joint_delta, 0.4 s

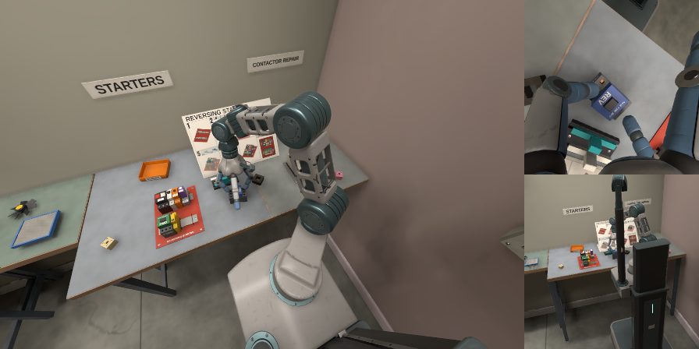R joints 51 -75 20 105 -19 65 -35, 439 63 90, -22 5 -97, 24 97 0, 55, tips 0 -37 158, 124 0 138, 0 37 158, -124 0 138. Torso joints 589. Base. Camera 10 132 695, 58 -25 -78, -40 -92 0

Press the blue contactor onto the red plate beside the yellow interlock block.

R503492521515521465482479t500509499i499500501m500490499r500500500 B500500500
